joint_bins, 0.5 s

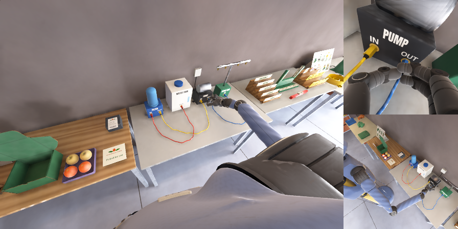R joints -3 47 8 82 -30 -16 118, 793 -756 55, 81 -4 -59, 17 -94 29, 0, tips 0 -10 159, 15 1 157, -15 9 161. Torso joints 877. Base. Head -24 49. Camera 124 -40 889, 60 -26 -76, -41 -91 0

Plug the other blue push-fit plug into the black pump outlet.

127 128 129 129 128 128 128 47 128 103 136 128 151 133 128 155 133 128 128 128 128 128 128
